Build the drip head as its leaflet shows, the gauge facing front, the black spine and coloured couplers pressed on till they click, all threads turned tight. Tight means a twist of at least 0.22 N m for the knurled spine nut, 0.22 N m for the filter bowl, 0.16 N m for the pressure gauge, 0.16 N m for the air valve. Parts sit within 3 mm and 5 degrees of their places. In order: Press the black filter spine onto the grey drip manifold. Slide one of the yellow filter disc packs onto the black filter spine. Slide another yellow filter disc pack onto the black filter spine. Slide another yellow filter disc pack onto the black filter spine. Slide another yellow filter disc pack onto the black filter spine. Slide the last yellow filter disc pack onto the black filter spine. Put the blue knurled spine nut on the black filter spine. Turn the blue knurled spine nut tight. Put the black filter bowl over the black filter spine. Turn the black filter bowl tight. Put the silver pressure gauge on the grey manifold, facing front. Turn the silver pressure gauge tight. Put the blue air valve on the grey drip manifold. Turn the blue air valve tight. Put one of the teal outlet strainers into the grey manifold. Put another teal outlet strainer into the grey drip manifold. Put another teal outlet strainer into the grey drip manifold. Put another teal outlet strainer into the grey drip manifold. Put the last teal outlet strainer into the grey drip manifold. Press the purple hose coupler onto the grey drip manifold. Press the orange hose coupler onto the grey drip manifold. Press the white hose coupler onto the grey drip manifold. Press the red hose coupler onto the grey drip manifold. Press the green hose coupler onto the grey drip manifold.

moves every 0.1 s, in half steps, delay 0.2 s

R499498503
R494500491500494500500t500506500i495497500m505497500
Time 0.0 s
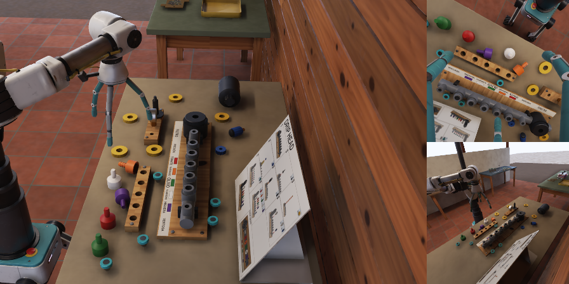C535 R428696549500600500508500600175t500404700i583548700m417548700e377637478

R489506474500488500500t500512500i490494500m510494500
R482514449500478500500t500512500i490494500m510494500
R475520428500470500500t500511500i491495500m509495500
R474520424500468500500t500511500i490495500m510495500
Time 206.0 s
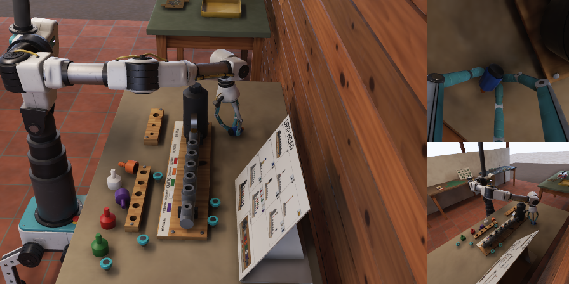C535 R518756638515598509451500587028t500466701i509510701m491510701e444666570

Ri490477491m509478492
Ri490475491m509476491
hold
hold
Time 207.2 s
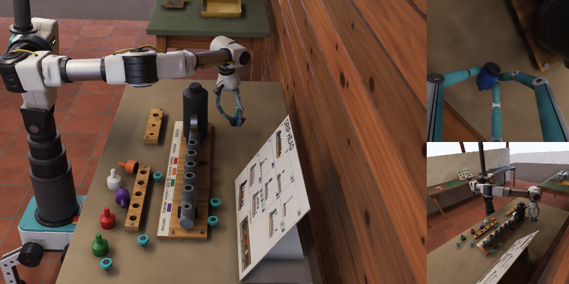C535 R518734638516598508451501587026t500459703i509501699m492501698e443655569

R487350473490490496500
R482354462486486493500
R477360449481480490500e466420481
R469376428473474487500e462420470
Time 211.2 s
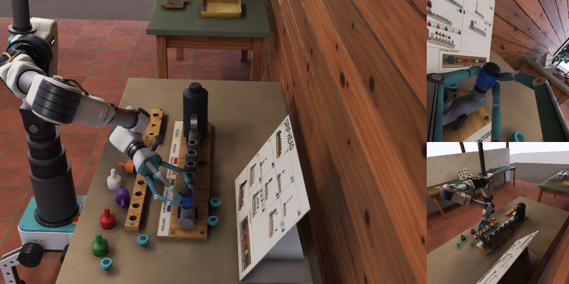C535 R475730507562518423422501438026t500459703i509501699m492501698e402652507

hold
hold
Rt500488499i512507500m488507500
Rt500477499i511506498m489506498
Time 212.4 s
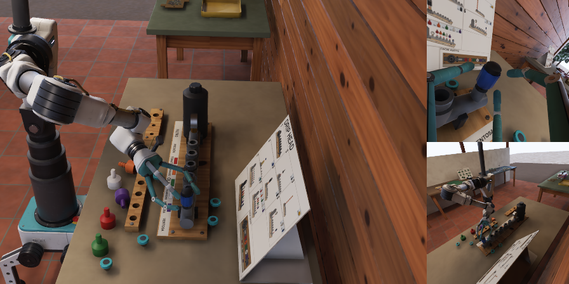C535 R475731507561519423422501438057t500446700i522512699m477512699e402652507

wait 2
R483480518t500506500i508505500m492505500
R470464534t500511500
R465452542t500512500m493504500
R472450537498498505500t500511500
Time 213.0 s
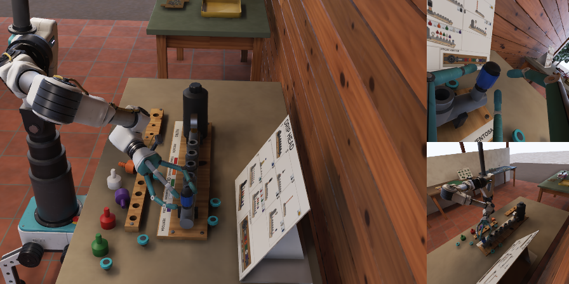C535 R472727510561519423422501438060t500457699i529516699m472516700e401651507

R485458521495494526500t500503499i493496498m507496498
R499468507494490548500t500501500i501500500m499500500
R507474495492482570500t500502500i502501500m498501500e417466465
R514476492492472585500e395492450
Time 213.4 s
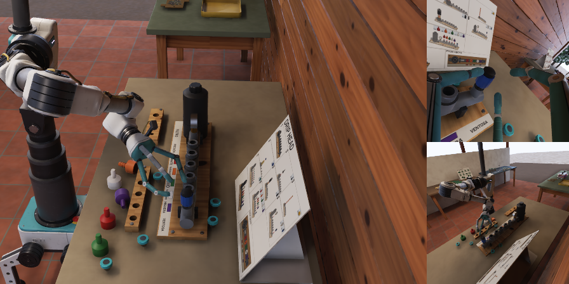C535 R469721513561526425425489435052t500462699i526515698m475515699e397644506

R516478491494464591500e389530439
R519478492496456592500e404554444
R520478490497448590500e428570456
R521476487500442586500e453564469
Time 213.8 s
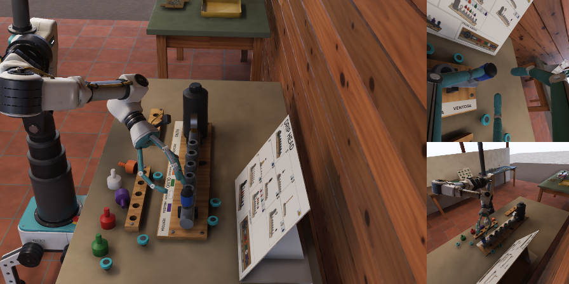C535 R472720512552555434456452424057t500465699i530517699m470517699e380646497

R518478486503436583500e475554480
R521480487506430579500e494530491
R521482487510424573500
R521482487515420569500
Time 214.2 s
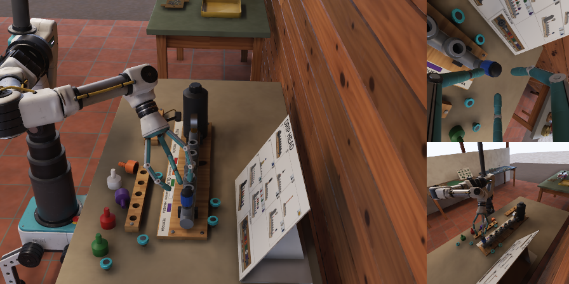C535 R475718511535583456523447418057t500465699i530517699m470517699e375655494

R520482485521416563500
R520484485525414557500
R520488485527416550500
R519494488527420541500
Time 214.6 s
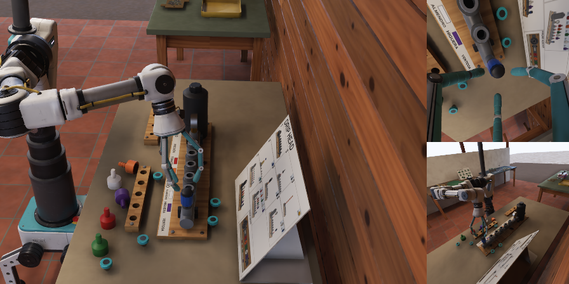C535 R477717509515597482576477439057t500465699i530517699m470517699e380653496

R514504492525438529500
R509514496518458518500
R504512498510478509500
R498506501503490503500
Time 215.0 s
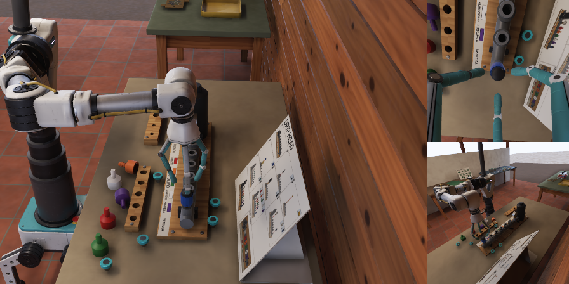C535 R479718509501600500595499469057t500465699i530517699m470517699e389652500

hold
hold
hold
R499514503t500502500i499500500m502499500e503502501
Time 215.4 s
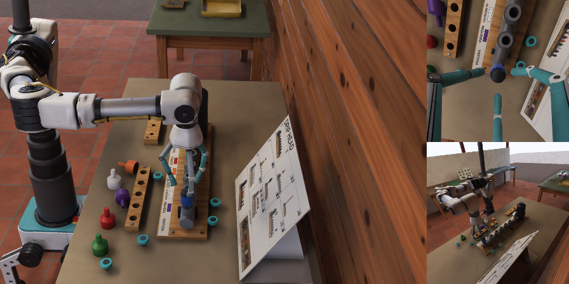C535 R479719509500600501596500471057t500465699i530517699m470517699e390653500

R499532503t500504500i496498500m504498500e502508499
R499542503t500504500m504498500e504514498
R499540503t500504500i496498500m504498500e506514500
R496526502m503498499
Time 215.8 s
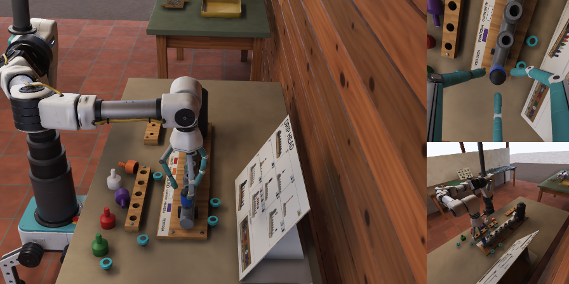C535 R479724509500600501596500471050t500469699i527516699m473515699e390653500

Rt500510498i488493497m513493497
R497500503t500502500i498498500m503498500
Rt500499501i502501501m497502501
Rt500495502
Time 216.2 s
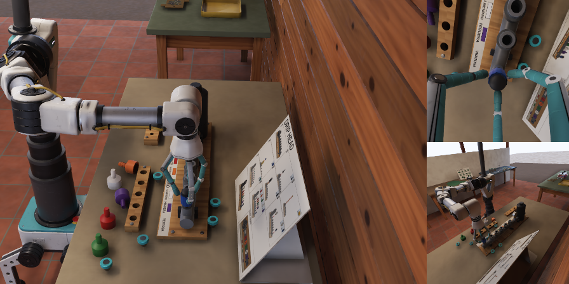C535 R479727509500600501596500471034t500476698i520512698m481511698e390654500

Rt500502501i499500501m501499501
Rt500505500i496498500
R498496501498504501500t500506499m504498500
R498496501498508501500m502499499
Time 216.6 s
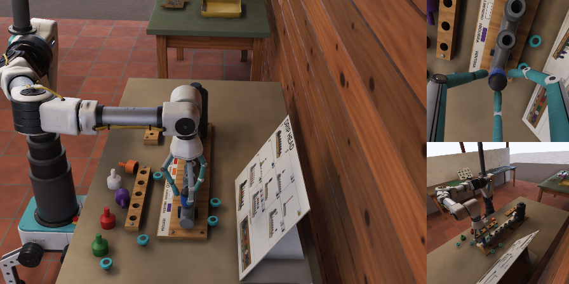C535 R479728509500600501596500471038t500475700i522513700m478512700e390654499

R499496503500514500500t500508498i491495498m509495497
R499496503500530500500t500514496i484491495m516491495
R499496503499550498500
R499496503499580498500t500514496i484492494m514491495
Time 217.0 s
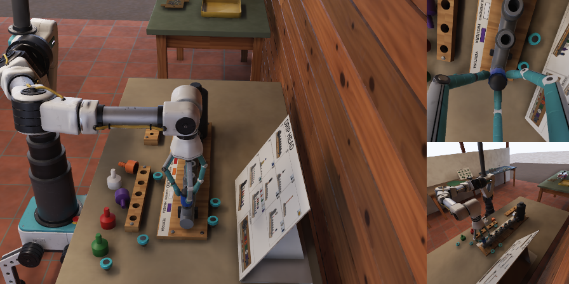C535 R479728509500600500593500463032t500478699i520511699m482511699e390654500

R499496503500606500500t500513496i484493495
R499496503500624500500t500514496i483492495m514491495e503496503
R499496503500630500500i482492494m516490494
R499496503499630498500t500515496i482491494
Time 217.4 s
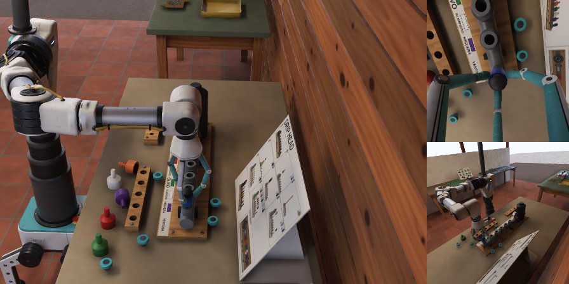C535 R479728509500600500547500412031t500478699i519511699m482510699e390654500

R499496503500630500500i483492494
R499496503500630500500t500514496i484492495m516491495e506494504
R501496502500630500500
R500496500497630499500t500513496i485492495m516492495
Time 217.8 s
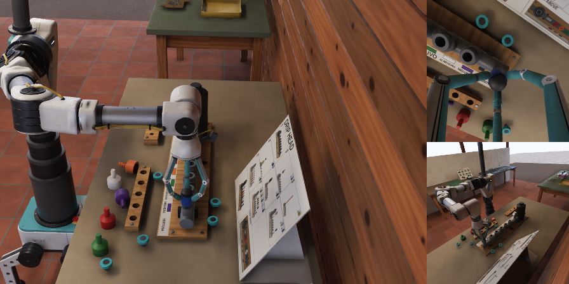C535 R479728509500600500469500405031t500478699i519511699m481510699e390654500

R498496501497630499500i486492495m515492494e504512498
R498496501500630500500t500512497i487492496m515492495
R498496501500632500500
R498496501500632500500i486491495m516491495
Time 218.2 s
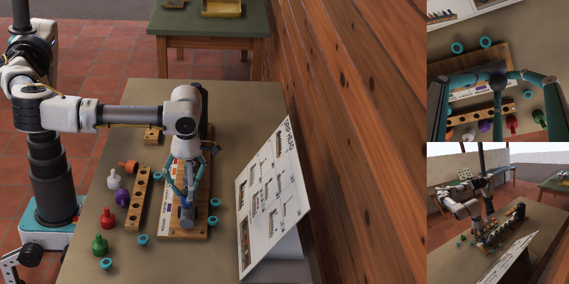C535 R479728509500600500415500448031t500479699i519511699m481511699e390654500

R498496501498630501500e506496504
R497496499500630500500t500511497i486492495m514491495
R497496499499630498500i487492495
R497496499499632498500t500510497m513492495e501492502
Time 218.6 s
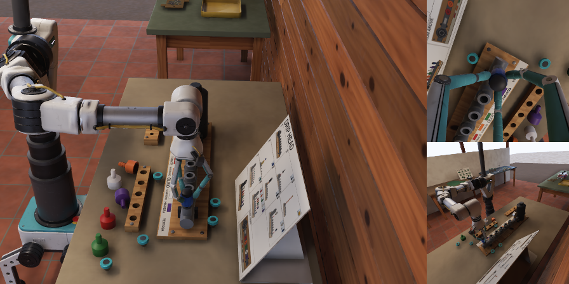C535 R479728509500600500407499536031t500479699i519511699m481511699e390654500

R498496501498630501500e505502502
R498496501500630500500
R498496501500630500500t500510497i486491495m515490495
R496496502500632500500t500511496i483491494m515489494
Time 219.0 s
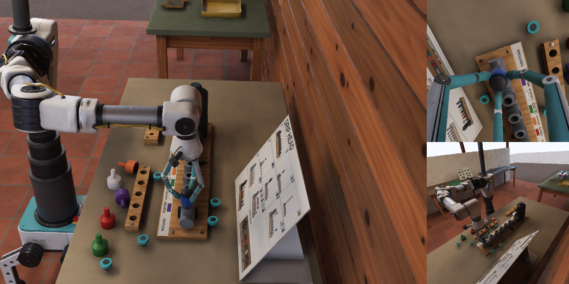C535 R480728509500600500453500588031t500479699i520512699m482512699e390654500

R496496502500632500500t500512497i482490494m516488494
R496496502500630500500
R496496502500630500500t500514496i479489493m518487493
R496496502500630500500i480489493e503494503
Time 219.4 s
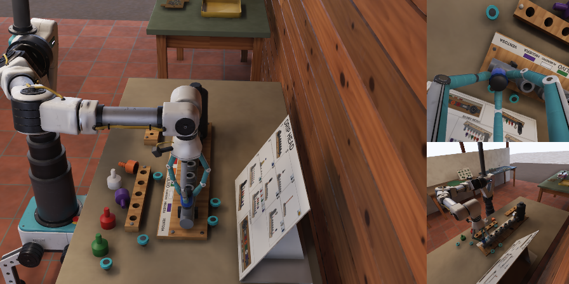C535 R479728509500600500532500595031t500479699i520511699m482511699e390654499

R497496503500628500500t500513496i481490494m517488494
R499496503500610500500t500512496i482491494m516489494
R499496503500588500500
R499496503500554500500t500510497i485493495m512491495
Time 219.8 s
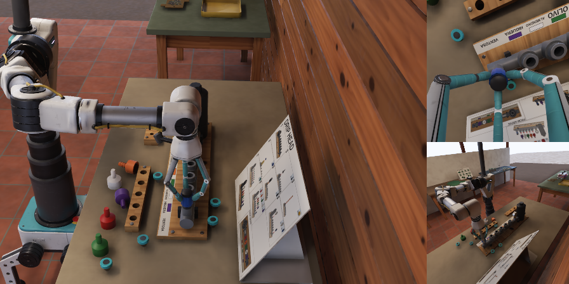C535 R479728509500600500592500539031t500479699i520511699m482511699e390653500

Rt500511497i484492495m513490495
Rt500513497i482492494m515489495
Rt500514496m516489494
Rt500511497i485493495m513491496
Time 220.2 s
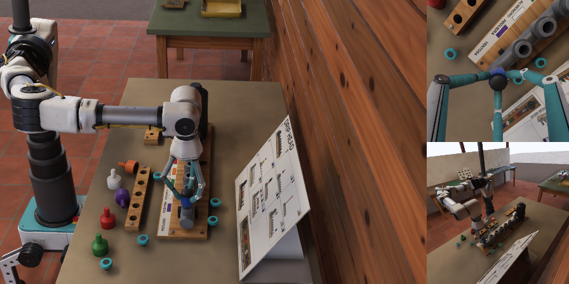C535 R479728509500600500597500523031t500478699i520511699m482510699e390653500

Rt500508498i489495497m509494497
Rt500503499i496498499m503498499
R497496503500496500500t500499500i501500500m499500500
R496496502500484500500t500499500i501501500m499501500
R496496502500470500500t500499500i501501500m499501500
R496496502500446500500t500498500i502501500m499501500
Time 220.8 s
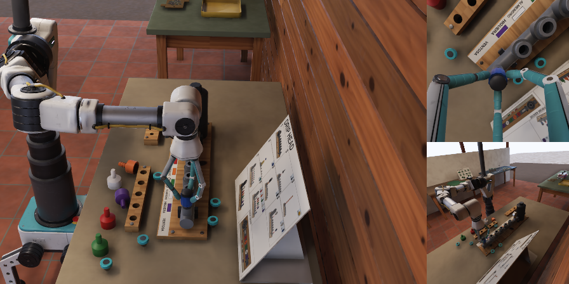C535 R479728509500600500596500529035t500476699i521512699m480511699e390653500

R499496503500422500500t500496500i503501500m497502500
R499498503500398500500t500497500e508502503
R499498503500380500500t500498500m497502500
R497496503500370500500
